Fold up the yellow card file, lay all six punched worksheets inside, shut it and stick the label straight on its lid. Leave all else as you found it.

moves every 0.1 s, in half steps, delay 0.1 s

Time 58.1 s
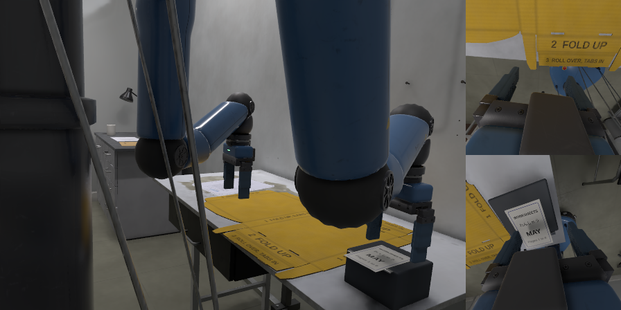C508 R578566406500600500538500408094e530521343 L504562480500600500538500408094e467526413

hold
B500501500
B498505501
B496511502
B494517503
B493521503
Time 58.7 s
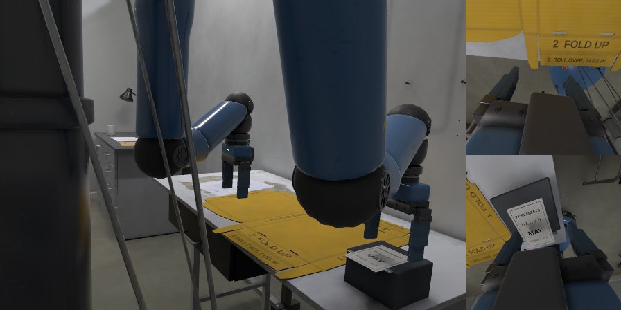C508 R576566408500600500538500408094e527521347 L501562482500600500539500408094e463526416

B492526504
B490530505
B488534505
B487537506
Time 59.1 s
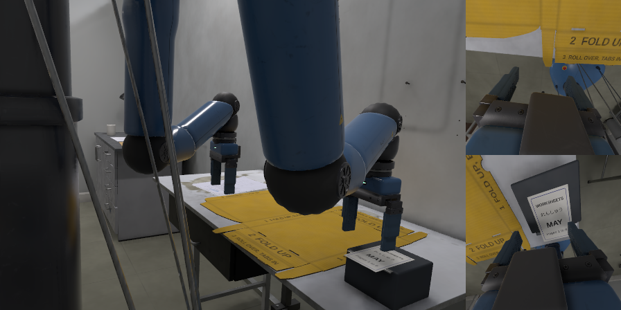C508 R567566420500600500540500408094e518521358 L491562493500600500540500408094e453526426

B487540506
B486543507
B485546507
B484547508
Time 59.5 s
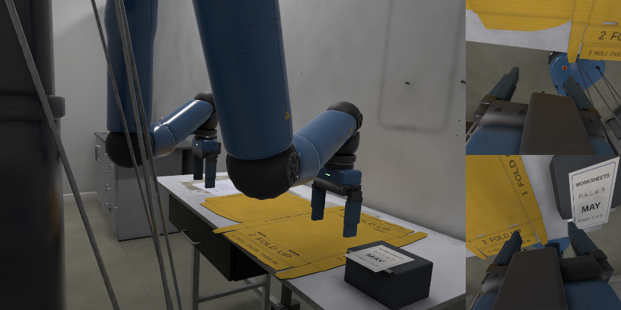C508 R552566436500600500542500409094e505521374 L476562508500600500542500409094e439526441

B484547508
B483548508
B484548507
B484547507
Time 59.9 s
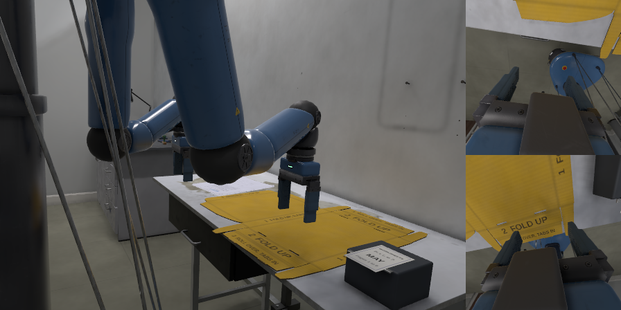C508 R535566455500600500544500410094e489521392 L457562525500600500544500410094e422526457

B485545507
B485543507
B486541507
B487538506
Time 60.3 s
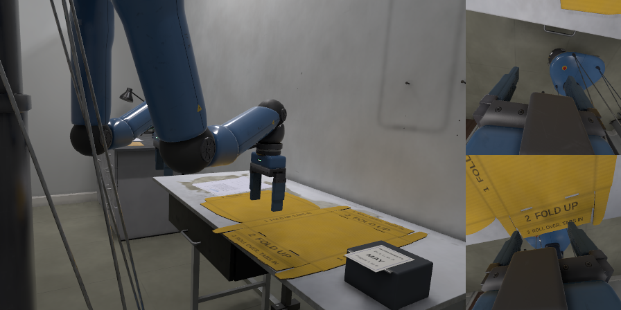C508 R519566472500600500546500411094e475521408 L439562540500600500546500411094e406526472

B489534505
B490530505
B491526505
B493521503
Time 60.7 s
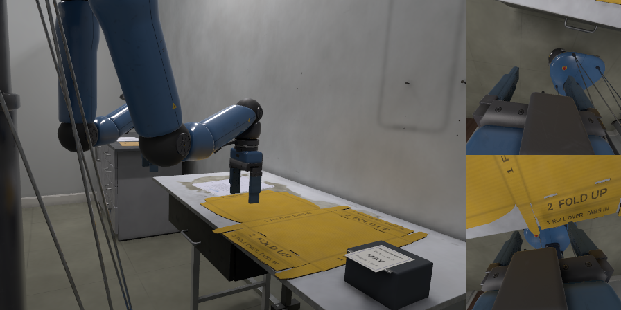C508 R507566485500600500547500412094e465521419 L426562552500600500548500412094e395526482

B495516502
B496512502
B498507501
hold
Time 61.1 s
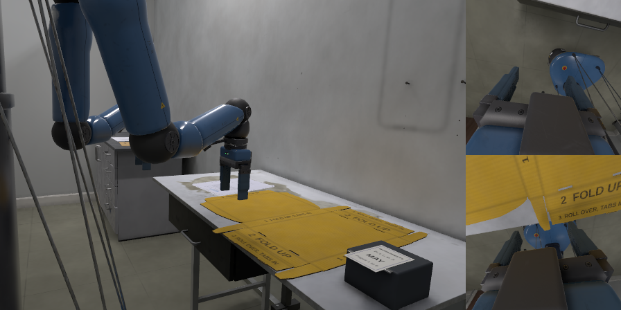C508 R502566490500600500548500412094e461521423 L420562556500600500548500412094e390526486

hold
hold
hold
hold
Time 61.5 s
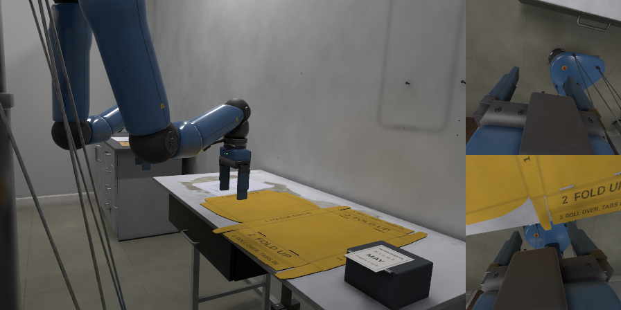C508 R502566490500600500548500412094e461521423 L421562556500600500548500412094e391526485

hold
R539508485506498489484 L529506531505498491495
R581518466513498479468 L559514559511496484490
R595520458514498477500 L569516568512494482500
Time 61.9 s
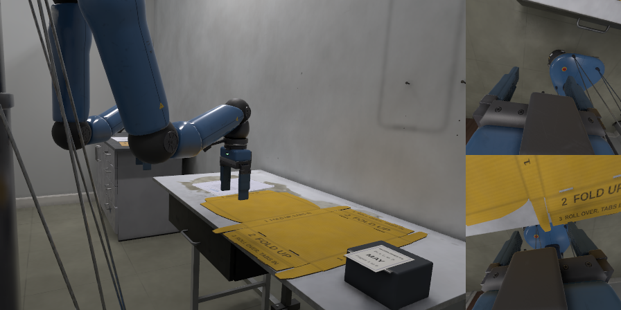C508 R508568488506600503549500413094e460522419 L424563561505600503549500413093e392526490

R594518461514498477460 L569514568513494481493
R594518461514498477460 L568514571513494481500
R592518462513496475460 L567516569513494481495
R592516462513496475464 L567514569513494481500
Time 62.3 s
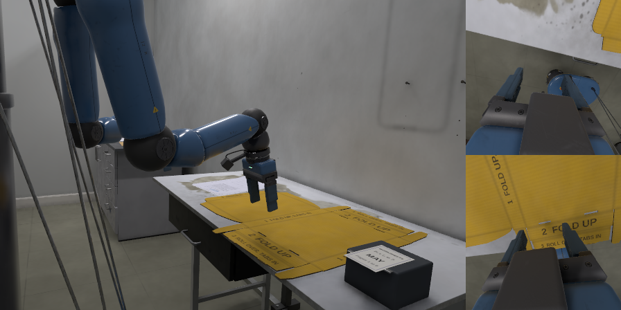C508 R529572479522596514550501413058e461523413 L440567576518598512553501415074e397526499

R593518459513498475462 L567514569513496481495
R594518461516498476500 L567514569513496481500
R592518462516498476478 L568514571513494481494
R583520466514498477500 L568512571513494479500
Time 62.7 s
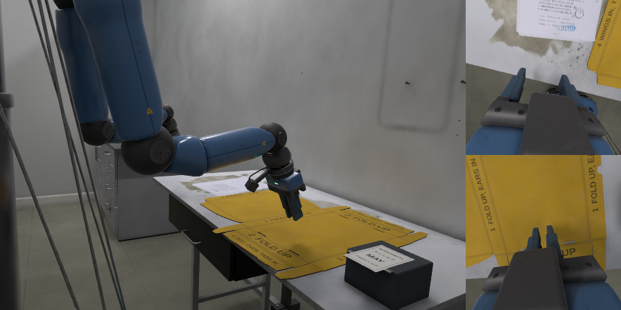C508 R549576471539589525552501415006e462524409 L455570592530593522556502417063e402524509

R569526472511498480500 L567512569513494479495
R542542482505498487500 L567514569513494481500
R516556493502500495500 L565514570513494481496
R504544498 L562516567513494481500
